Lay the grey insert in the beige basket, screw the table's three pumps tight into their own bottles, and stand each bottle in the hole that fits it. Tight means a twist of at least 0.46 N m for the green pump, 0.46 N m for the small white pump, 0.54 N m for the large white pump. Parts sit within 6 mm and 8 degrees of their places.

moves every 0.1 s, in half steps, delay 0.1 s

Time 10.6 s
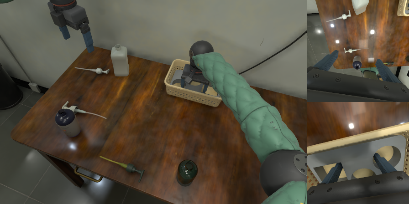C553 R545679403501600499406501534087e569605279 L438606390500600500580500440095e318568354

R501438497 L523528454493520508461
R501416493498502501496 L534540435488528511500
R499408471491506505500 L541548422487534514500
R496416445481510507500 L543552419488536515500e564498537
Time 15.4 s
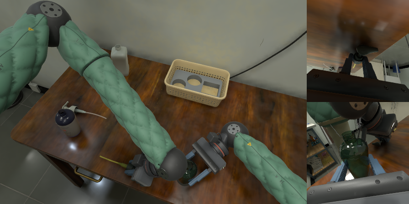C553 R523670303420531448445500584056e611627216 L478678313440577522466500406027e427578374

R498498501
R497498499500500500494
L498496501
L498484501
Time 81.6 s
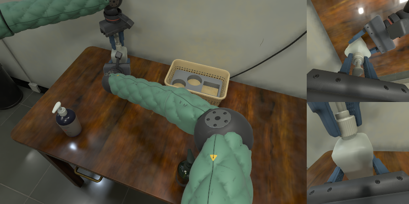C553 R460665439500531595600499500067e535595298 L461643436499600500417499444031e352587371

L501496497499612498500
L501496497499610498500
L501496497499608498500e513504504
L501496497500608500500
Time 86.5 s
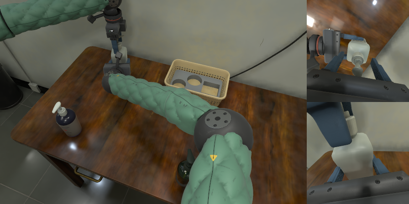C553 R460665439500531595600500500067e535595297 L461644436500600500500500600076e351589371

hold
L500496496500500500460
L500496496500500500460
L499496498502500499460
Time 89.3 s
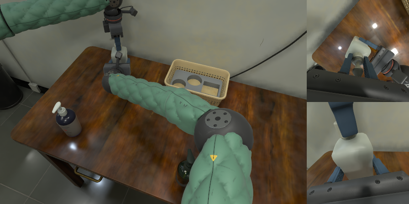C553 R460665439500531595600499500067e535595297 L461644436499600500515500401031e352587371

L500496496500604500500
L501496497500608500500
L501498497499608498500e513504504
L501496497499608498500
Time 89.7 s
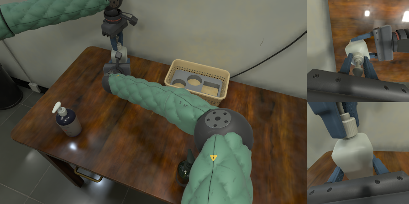C553 R460665439500531595600499500067e535595297 L461644436499600500441499420031e352588371

L501496497499606498500
L501496497500602500500e516506505
L501496497500592500500
L501496497499582498500
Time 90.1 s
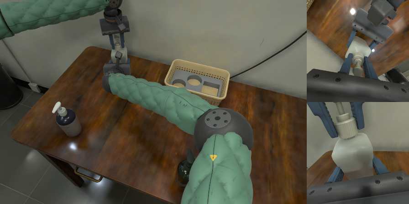C553 R460665439500531595600499500067e535595298 L461644436499600500401499483031e352587371

L501496497499568498500
L500496496500556500500e513500504
L500496496500552500500
L501496497500548500500
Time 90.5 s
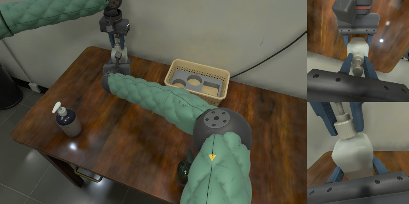C553 R460665439502531595600499498067e535595298 L461644436500600500404500529031e351587371

L501496497500532500500
hold
hold
R498496496500492500511
hold
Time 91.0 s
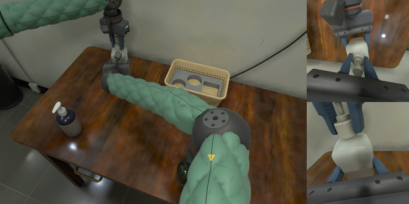C553 R461665439503531595600499497067e534595298 L461644436500600500410500543031e351587371

L501496497500508500500
hold
R500494496500498500532 L501494497
R501494484 L500482496
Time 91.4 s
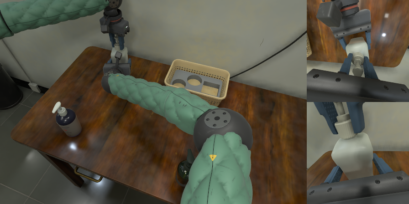C553 R460665439501531595600499499078e535595298 L461644436500600500411500546031e351587371

R500492469 L501464497500498500500
R501486441 L510436493500492500500
R502480418 L525414487500486500500
R509472405 L553414477500472500500e551476516
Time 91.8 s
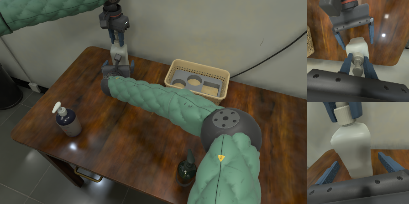C553 R460664432501531595600499500110e540593296 L461638436500600500410500544031e352585371

R518464400 L577428471500458500500
R527456400 L594442465500448500500
R532456405e564468467 L598456463500448500500e589490519
R534452406 L601462464500450500500
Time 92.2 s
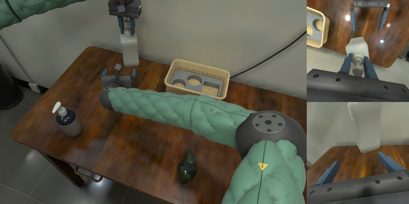C553 R464657412500531595600499500110e555586289 L476622430500600500402500517031e363579374

R533454404 L602466463502454499500
R535460403e559472458 L603476460502460499500e600494511
R536466400e560474455 L605484459500466500500e605494506
R539472397e560480451 L608490457500468500500e608500505
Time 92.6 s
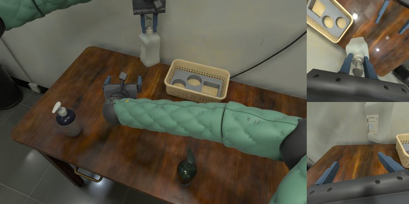C553 R472649392500531595600499500110e570577281 L498616423500600501401500483031e381576377

R539480397e557488450 L608494457500472500500e611502501
R538486399e555494449 L606496461502474499500e606504497
R537492397e556498446 L608496460502474499500e611506492
R534496401e552502448 L607496458500474500500e614504486
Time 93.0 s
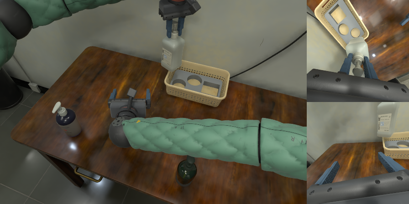C553 R481644370500531595600499500110e583572269 L522615415500600500407500462031e401575378

R530498410e547504451 L608496457499474498500e617502482
R523498436e534508462 L606496461502474499500e617502478
R515498459500500500500e523506475 L606496461502474499500e620504471
R508498480e511504487 L601500461500476500500e615506465
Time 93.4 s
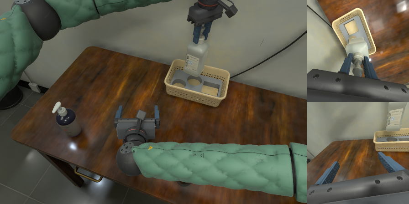C553 R487644352500531595600499500110e592572260 L545615408500600500417500445031e423574375

R501498493e504504495 L588506466500478500500
Re500504500 L556516478502486499500
L521522489
L501514497
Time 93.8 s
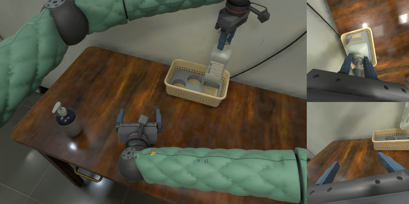C553 R488644350500531595600500500110e593572259 L563618401499600500426500433031e440574370

hold
hold
hold
L498510496500492500500
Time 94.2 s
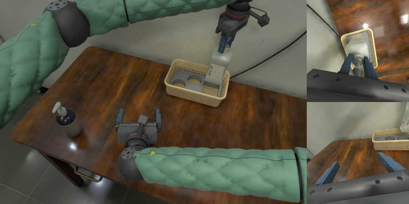C553 R488644350500531595600499500110e593572259 L564620401500600501426501433031e441575370

L498526496498486501500
L498550496498490501500
L501564497500494500500
L499562498
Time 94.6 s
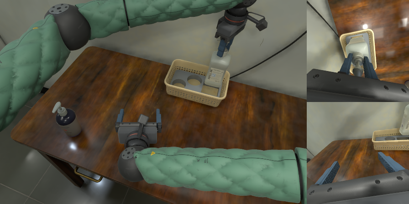C553 R488644350500531595600499500110e593572259 L564626401500600500431500428031e441579370

L498548496
L498538496e514524493
L500536496e520522492
L501530497
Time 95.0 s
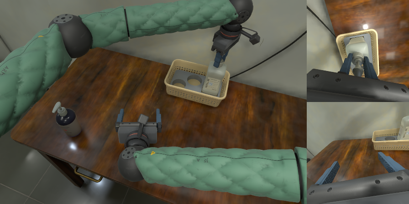C553 R488644350500531595600499500110e593572259 L563638401500600500432500427031e440585370

R501498497 L501522497
L501506497
hold
L498496496
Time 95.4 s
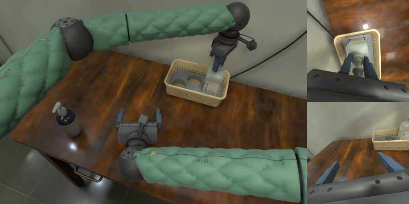C553 R488644350500531595600499500110e593572259 L564644401500600500432500427031e440587370

hold
hold
hold
L501496497500500500511
hold
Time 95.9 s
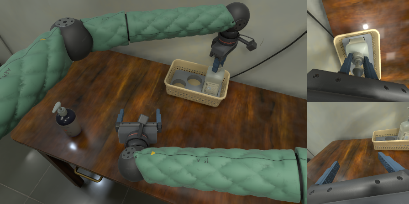C553 R488644350500531595600499500110e593572259 L564644401500600500432500427031e440587370

hold
hold
L498490496500500500506
L498478496
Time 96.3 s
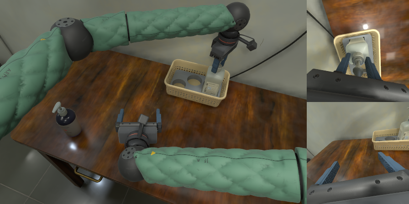C553 R488644350500531595600499500110e593572259 L564643401500600500432500427042e440587370

L501454497
L501426497
R494494497498500501494e504506498 L485416501e504466498
R481492499491502500500e489490513 L455426508e475470508
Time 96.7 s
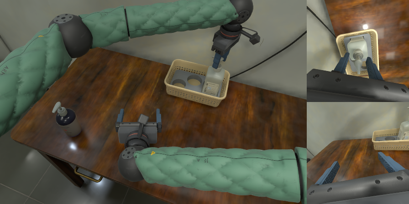C553 R488644350500531595600499500110e593572259 L564635401500600500432500427048e440583370

R460488501479504499500e467464533 L426448518e449486515
R432482504464504501494e444440549 L404474523e428502522
R412478505454506502500e423426560 L395488528e418508525
R402476502450508503494 L393494529
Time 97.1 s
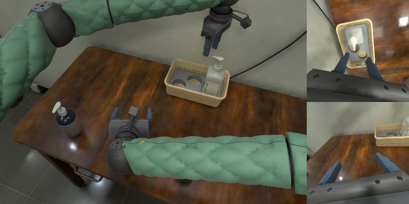C553 R480642351502545589600499498098e586564265 L550624405500600500432500427048e426578374

R399472501445508504500 L396494525
R400470498444508504494 L398492524
R400470498445508506500 L398492524
R398472499445508506494 L397494527
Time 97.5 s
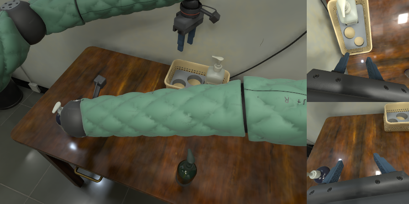C553 R459637351506575565600499492086e566548278 L527623411500600500431500427048e405579378

R396474500446508508500 L398494526
R394472499444508509494 L396494525
R397472497444506509500e450530535 L394492526e417492496
R402474497446506510494e414556551 L394492526e417488491
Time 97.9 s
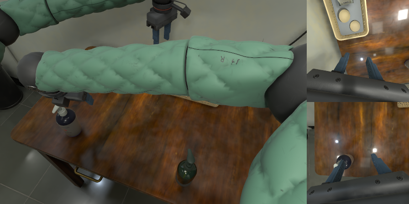C553 R436632352505595530599499487074e546547289 L504622416500600500432500427048e385581378

R425486499461506507500 L398490524e423500490
R455508496477504503494e454550528 L396492525e424508488
R489514497492502502500 L402492524e429504485
R500510496498500501494 L407494521
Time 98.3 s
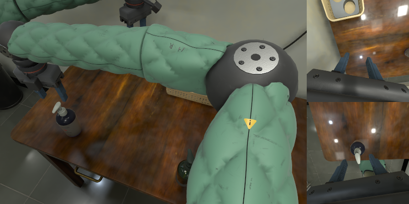C553 R420629352501600501599499483062e532554296 L481621422500600500431500427048e365578375

L423488517
R500496496502500499494 L449494511
L473496505
R501498497500500500496 L489496501
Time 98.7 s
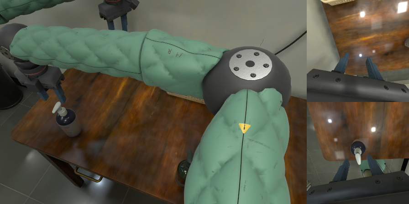C553 R420631352500600500599500483050e532556296 L465621426500600500431500427048e352579371

hold
hold
hold
hold
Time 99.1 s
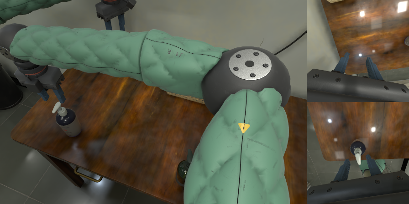C553 R420631352500600500599500483046e532556296 L463621427500600500432500427048e351579371

hold
L502496495
hold
hold
hold
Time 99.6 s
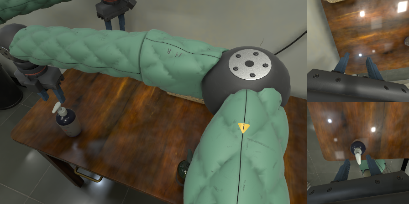C553 R420631352501600500599499483046e532556296 L464621427500600500432500427048e351579371

R502506499
R504518498501500502500
R504538498
R504554498
R499558498e489540510
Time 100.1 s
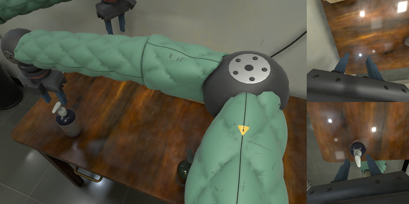C553 R421636352500600500599500483046e533559297 L464621426500600500432500427048e351579371

R498550496500500500492e489530508
R500538496
R501524497
R501510497
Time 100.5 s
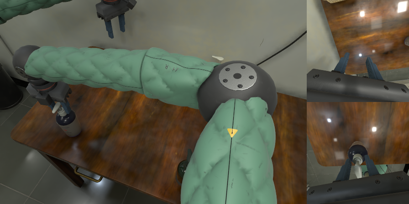C553 R420647352500600500599500483038e532564298 L464621427500600500432500427048e351579371

hold
hold
R501496497500500500492
hold
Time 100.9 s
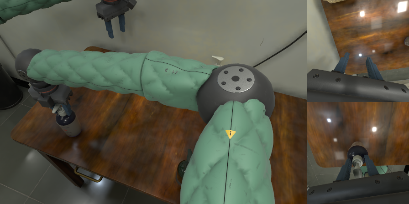C553 R421649352500600500599500483038e532565298 L464621426500600500432500427048e351579371

R501496497500500500492
hold
R501494497500500500492
R501484497
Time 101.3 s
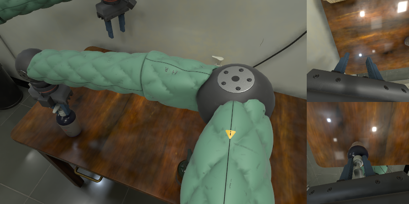C553 R421649352500600500599500483026e532565298 L464621427500600500432500427048e351579371

R502468499
R510442502502504499500
R524422508502510499500e513470491
R551428521500520500500e528472485
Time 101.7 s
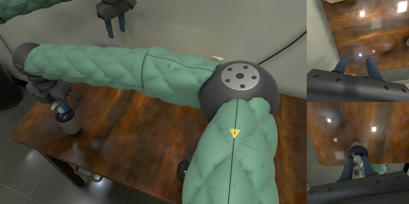C553 R421642352500600500598500482026e533562297 L464621427500600500432500427048e351579371

R576444533498530501500e540482481
R594462541500536500500e546496480
R599472543500538500500e547496478
R596476542500538500500e540500481
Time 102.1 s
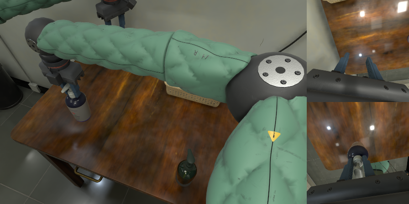C553 R436630359500600500593500463026e542556293 L464621426500600500432500427048e351579371

R597474544502538499500e536502483
R596476542502538499500e535500482
R596476542500538500500e528502485
R598478541500538500500e525504487
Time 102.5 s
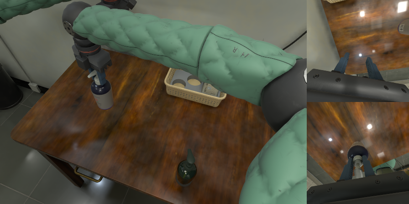C553 R457626370500600500579500438026e553553287 L464621427500600500432500427048e351579371

R599480543502538499500e521504489
R597482544502538499500e515510494
R596482542500538500500e512512496
R599486543500538500500e510514497
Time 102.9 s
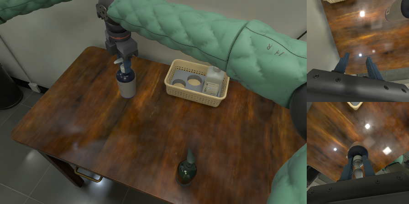C553 R478622380500600500558501418026e560552283 L464621427500600500432500427048e351579371

R599488543502538499500e505516502
R599490543502540499500e502516504
R596492542500538500500e496522509 L501496497
R602494544500540500500e492522511
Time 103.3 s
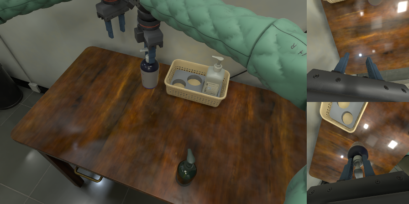C553 R499620390500600500532500405026e564552280 L464621426500600500432500427048e351579371

R599498543501538497500
R602496544501540497500
R599496543502540499500e476532524
R599496543502538499500e467532528
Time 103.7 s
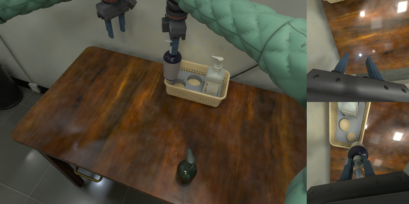C553 R520620401500600500503500400026e564554281 L464621427500600500432500427048e351579371

R599496543502538499500e458534536
R591502541500536500500e448542538
R577506532500532500500e445546542
R548516518502520499500e454542537
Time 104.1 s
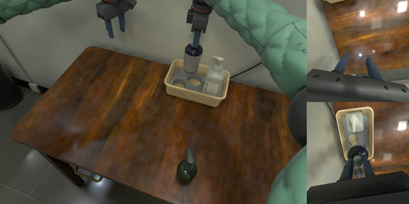C553 R541620411500600500475500403026e560558284 L464621427500600500432500427048e350579371

R521522505e466538529
R504514498
hold
R499496494
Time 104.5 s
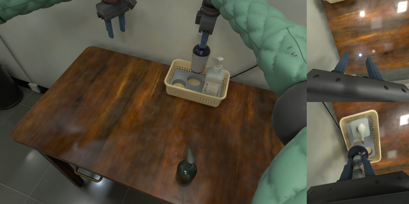C553 R548625414500600500466500406026e558562286 L464621427500600500432500427048e350579371

hold
hold
R500510496498500501500
R502526495
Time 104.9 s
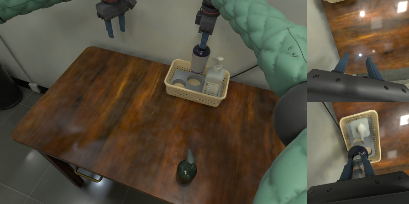C553 R548625414500600501467500406026e558562286 L464621427500600500432500427048e350579371

R502550495
R502564495
R500562496499500503500
R500550496e466548525
